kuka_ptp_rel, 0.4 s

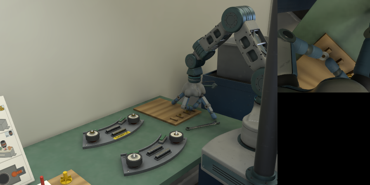R joints 60 -65 31 109 0 38 -97, 526 -117 6, 3 0 -100, -19 98 -1, 15, tips 0 -17 127, 122 0 140, 0 17 127, -122 0 140. Torso joints 564. Camera -448 787 582, 80 -49 -34, -53 -85 -4

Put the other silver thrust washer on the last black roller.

PTP_REL {A1 -0.65, A2 -1.04, A3 -10.65, A4 1.01, A5 0.75, A6 8.59, A7 1.36}
GRIP(0.0)
SET_thumb({thumb_x 0.0, thumb_y 1.0, thumb_z -0.2})
SET_index({index_x -7.6, index_y 0.0, index_z 5.7})
SET_middle({middle_x 0.0, middle_y -0.8, middle_z 1.1})
SET_ring({ring_x 7.6, ring_y 0.0, ring_z 5.3})
